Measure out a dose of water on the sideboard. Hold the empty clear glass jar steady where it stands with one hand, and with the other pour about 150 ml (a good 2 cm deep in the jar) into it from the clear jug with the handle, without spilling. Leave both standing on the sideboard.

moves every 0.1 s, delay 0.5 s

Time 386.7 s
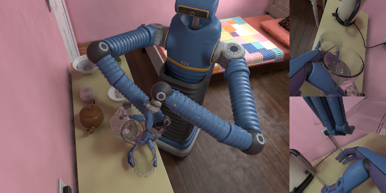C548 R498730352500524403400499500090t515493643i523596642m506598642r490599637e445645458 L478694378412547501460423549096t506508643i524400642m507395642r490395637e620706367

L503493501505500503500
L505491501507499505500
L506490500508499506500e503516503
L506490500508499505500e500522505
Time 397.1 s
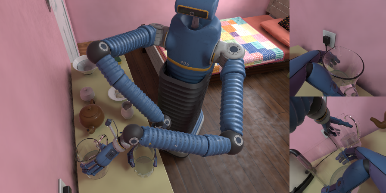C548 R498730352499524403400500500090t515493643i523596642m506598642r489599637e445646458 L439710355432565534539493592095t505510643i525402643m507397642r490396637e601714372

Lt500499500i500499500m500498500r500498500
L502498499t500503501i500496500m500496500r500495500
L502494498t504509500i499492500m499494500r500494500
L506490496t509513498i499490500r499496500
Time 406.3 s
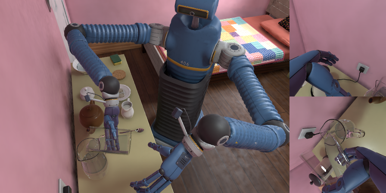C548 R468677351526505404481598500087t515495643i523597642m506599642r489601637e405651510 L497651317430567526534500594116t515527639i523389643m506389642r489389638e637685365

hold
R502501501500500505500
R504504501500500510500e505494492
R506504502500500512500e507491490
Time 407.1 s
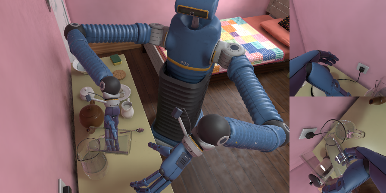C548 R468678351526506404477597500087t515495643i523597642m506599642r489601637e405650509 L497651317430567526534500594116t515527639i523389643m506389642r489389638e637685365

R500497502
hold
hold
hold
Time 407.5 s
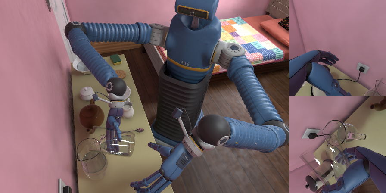C548 R470680351525509404464593500087t514495643i523597642m506599642r489601637e407647507 L497651317430567526534500594116t515527639i523389643m506389642r489389638e637685365

hold
hold
hold
hold
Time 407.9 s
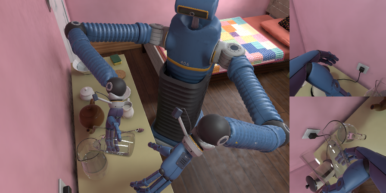C548 R470680351525509404464593500087t515495643i523597642m506599642r489601637e407646507 L497651317430567526534500594116t515527639i523389643m506389642r489389638e637685365

hold
hold
hold
hold
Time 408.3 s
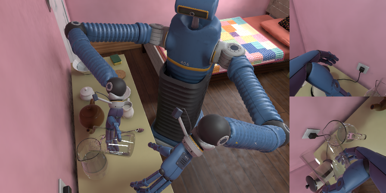C548 R470680351525509404464593500087t514495643i523597642m506599642r489601637e407646507 L497651317430567526534500594116t515527639i523389643m506389642r489389638e637685365

hold
hold
hold
hold
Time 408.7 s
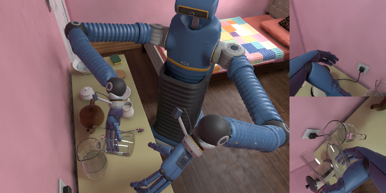C548 R470680351525509404464593500087t515495643i523597642m506599642r489601637e407646507 L497651317430567526534500594116t515527639i523389643m506389642r489389638e637685365

hold
hold
hold
hold
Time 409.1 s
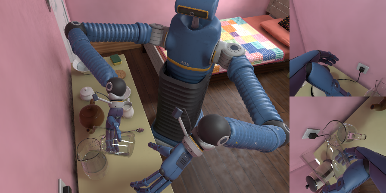C548 R470680351525509404464593500087t515495643i523597642m506599642r489601637e407646507 L497651317430567526534500594116t515527639i523389643m506389642r489389638e637685365

hold
hold
R504498502500500504500
R509500502500500508500
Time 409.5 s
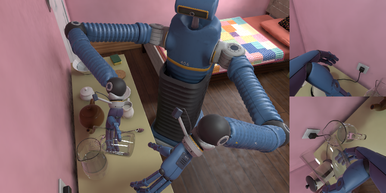C548 R470680351525509404464593500087t515495643i523597642m506599642r489601637e407646507 L497651317430567526534500594116t515527639i523389643m506389642r489389638e637685365

R515502502500500513500
R517504502500501516500
R518505503500501517500
R518506503500500518500e515488480
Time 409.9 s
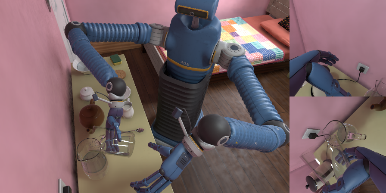C548 R470680351525509404464593500087t515495643i523597642m506599642r489601637e407646507 L497651317430567526534500594116t515527639i523389643m506389642r489389638e637685365

R517507502500500518500e517488478
R518507502499500517500e517490478
R517509503499501517500e518492477
R516511503500501518500e519493476
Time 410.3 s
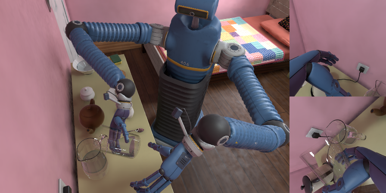C548 R476682351522514404446584500087t514495643i523597642m506599642r489601637e410643503 L497651317430567526534500594116t515527639i523389643m506389642r489389638e637685365

R517511502500501518500e520493475
R516511502500500517500e521494475
R516513503499500517500e521496475
R515515503499501517500e522498474
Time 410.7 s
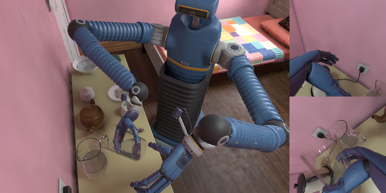C548 R483687351518519403426568499087t514495643i523597642m506599642r489601637e416637495 L497651317430567526534500594116t515527639i523389643m506389642r489389638e637685365

R515519503500501517500e524500472
R514521502500500518500e524503472
R513525503499500518500e526504471
R512530503499500517500e527510469
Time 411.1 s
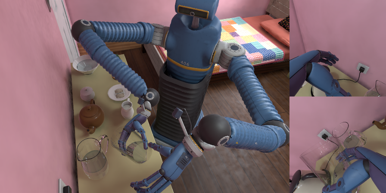C548 R489693352512523403411547500087t514495643i523597642m506599642r489601637e424633486 L497651317430567526534500594116t515527639i523389643m506389642r489389638e637685365

R510534502499501515500e524514470
R506537502500501512500e521520472
R503536502500500507500e514523478
R500533502500500504500e508525483
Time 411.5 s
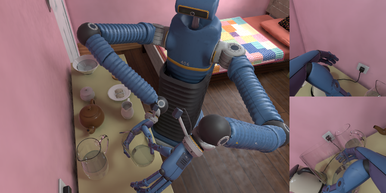C548 R495702352506524403402522500087t514495643i523597642m506598642r489601637e433632476 L497651317430567526534500594116t515527639i523389643m506389642r489389638e637685365

R499525502t504540498e504521488
R499518502e503517491
R500511502e503513493
R500507502e502510495
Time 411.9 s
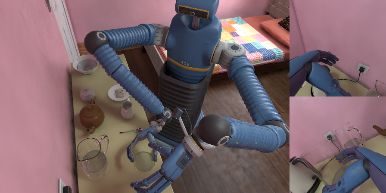C548 R499718352500524403400502500087t514495643i523597642m506598642r489601637e443636464 L497651317430567526534500594116t515527639i523389643m506389642r489389638e637685365

Re501507497
hold
hold
R500500502
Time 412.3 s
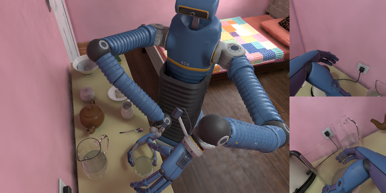C548 R498729352500524403400500500087t514495643i523597642m506598642r489601637e445644459 L497650317430567526534500594116t515527639i523389643m506389642r489389638e637685365

hold
hold
hold
hold
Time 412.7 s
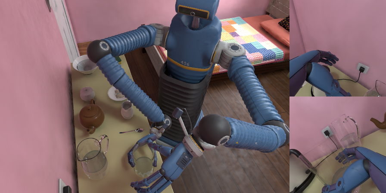C548 R499730352499524403400499500088t515495643i524597642m507598642r490601637e445645458 L497651317430567526534500594116t515527639i523389643m506389642r489389638e637685365

R499500502t502520501i498486500m499492500r500496500
Rt499500500i500500501m500500501r500500501
R499500503t500499500i500501500m500501500r500501500
hold
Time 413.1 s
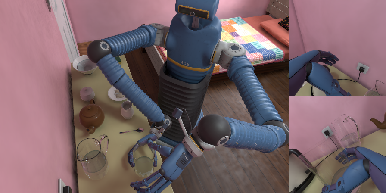C548 R499730352499525403400499500088t515495643i524597642m507598642r490601637e445645458 L497651317430567526534500594116t515527639i523389643m506389642r489389638e637685365

R500499504t500501501i500500499m500501500r500501500
R500498505i500501500m500501500r500502500
R498497508t500498501i500505500m500505500r500505500
R496495512t500488498i499511500m499510499r500507500
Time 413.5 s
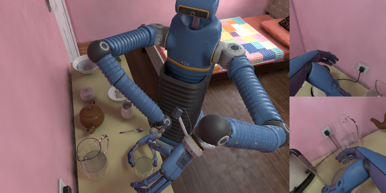C548 R499730352499525403400499500091t515493643i524598643m507599643r490602637e445645458 L497651317430567526534500594116t515527639i523389643m506389642r489389638e637685365

R495492520t500484496i499512500m499510499r500507500
R495491527t500485495i499506500m499505500e491492510
R496490535t500493497m500501500e490491512
R498489540e487492514
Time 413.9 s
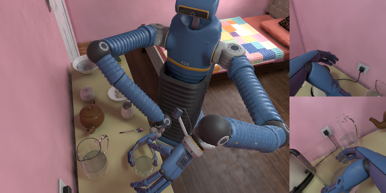C548 R499730353500525403400500500094t515491643i524600642m507601643r490604637e445645459 L497651317430567526534500594116t515527639i523389643m506389642r489389638e637685365

R498487544e488491515
R499485547e488489516
R499481546e488488518
R499476541e488484520
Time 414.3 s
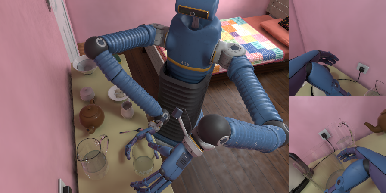C548 R497728362500524403400500500116t515474639i523612642m506611642r490611637e441643462 L497651317430567526534500594116t515527639i523389643m506389642r489389638e637685365

R499479532
R500484522
R500492511
R500496504
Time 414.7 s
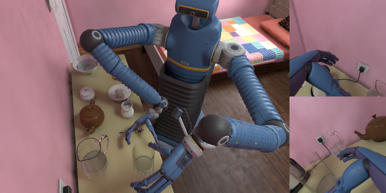C548 R497723381500525403400500500116t515474638i523611642m506611642r490612637e436637470 L497651317430567526534500594116t515527639i523389643m506389642r489389638e637685365

hold
hold
hold
hold
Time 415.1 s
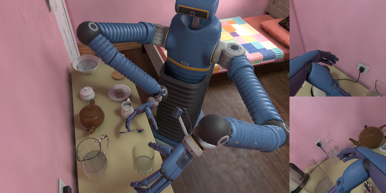C548 R497716393500525403400500500116t515474638i523611642m506611642r490612637e433631477 L497650317430567526534500594116t515527639i523389643m506389642r489389638e637685365

hold
hold
hold
hold
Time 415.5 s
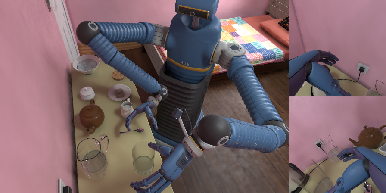C548 R497715393499525403400500500116t515474638i523611642m506611642r490612637e432631477 L497651317430567526534500594116t515527639i523389643m506389642r489389638e637685365

hold
hold
hold
hold
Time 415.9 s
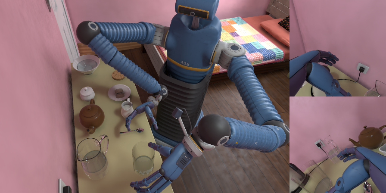C548 R497715393499524403400500500116t515474638i523611642m506611642r490612637e432631477 L497651317430567526534500594116t515527639i523389643m506389642r489389638e637685365

hold
hold
hold
hold
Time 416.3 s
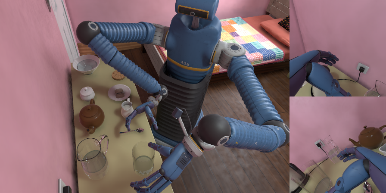C548 R497715393500524403400500500116t515474638i523611642m506611642r490612637e432631477 L497651317430567526534500594116t515527639i523389643m506389642r489389638e637685365

hold
hold
hold
hold
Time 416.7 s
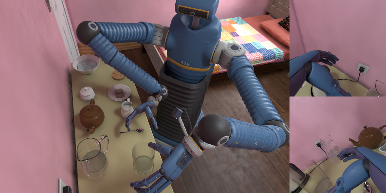C548 R497715393500524403400500500116t515474638i523611642m506611642r490612637e432631477 L497651317430567526534500594116t515527639i523389643m506389642r489389638e637685365

hold
hold
hold
hold
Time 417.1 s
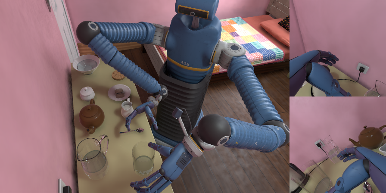C548 R497715393500524403400500500116t515474638i523611642m506611642r490612637e432631477 L497651317430567526534500594116t515527639i523389643m506389642r489389638e637685365

hold
hold
hold
hold
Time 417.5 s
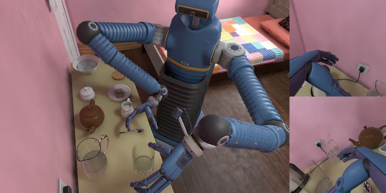C548 R497715393500524403400500500116t515474638i523611642m506611642r490612637e432631477 L497651317430567526534500594116t515527639i523389643m506389642r489389638e637685365

hold
hold
hold
hold
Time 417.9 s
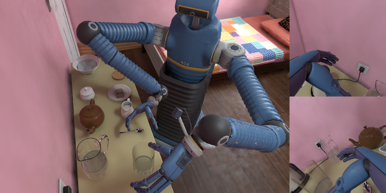C548 R497715393500524403400500500116t515474638i523611642m506611642r490612637e432631477 L497651317430567526534500594116t515527639i523389643m506389642r489389638e637685365

hold
hold
hold
hold
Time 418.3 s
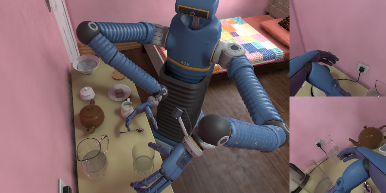C548 R497715393500524403400500500116t515474638i523611642m506611642r490612637e432631477 L497651317430567526534500594116t515527639i523389643m506389642r489389638e637685365

hold
hold
hold
hold
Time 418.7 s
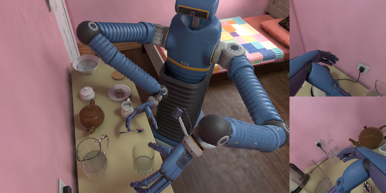C548 R497715393500524403400500500116t515474638i523611642m506611642r490612637e432631477 L497651317430567526534500594116t515527639i523389643m506389642r489389638e637685365

done
